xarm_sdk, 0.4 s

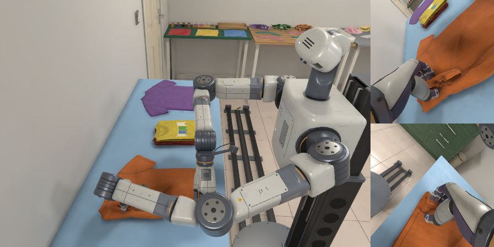R 381 116 49, 2 -19 -98, -8 98 -19, 43, tips 15 18 124, 21 76 125, 4 76 125, -13 76 122, -28 78 109. L 682 151 32, 4 0 -100, -6 100 0, 36, tips 15 -21 124, 21 -72 125, 4 -72 125, -13 -73 122, -28 -75 109. Base. Camera 426 797 816, 5 -83 -55, -100 -6 1
right.set_servo_cartesian([381.3, 116.4, 49.5, -169.1, 0.0, -175.3])
right.set_gripper_position(381)
right.move_thumb(14.8, 17.7, 124.4)
right.move_index(20.9, 75.8, 125.3)
right.move_middle(4.0, 75.7, 124.8)
right.move_ring(-12.6, 76.5, 121.6)
right.move_little(-27.9, 78.4, 109.2)
left.set_servo_cartesian([681.7, 151.4, 31.7, 179.9, 2.0, -176.8])
left.set_gripper_position(317)
left.move_thumb(14.9, -21.4, 124.3)
left.move_index(21.0, -72.3, 125.5)
left.move_middle(4.3, -72.1, 125.4)
left.move_ring(-12.6, -73.0, 121.9)
left.move_little(-27.9, -74.9, 109.3)
base.move(0.0, 0.0, 0.0)

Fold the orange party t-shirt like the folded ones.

right.set_servo_cartesian([383.3, 112.3, 71.8, -174.8, 0.0, -177.7])
right.set_gripper_position(385)
right.move_thumb(14.9, 17.6, 124.4)
right.move_index(20.9, 76.0, 125.3)
right.move_middle(4.1, 76.2, 125.2)
right.move_ring(-12.6, 76.6, 121.6)
right.move_little(-27.8, 78.6, 109.2)
left.set_servo_cartesian([679.9, 148.5, 53.5, 179.9, 2.0, -176.8])
left.set_gripper_position(352)
left.move_thumb(14.9, -19.6, 124.3)
left.move_index(21.0, -73.9, 125.5)
left.move_middle(4.4, -73.8, 125.4)
left.move_ring(-12.6, -74.6, 121.8)
left.move_little(-27.9, -76.6, 109.2)
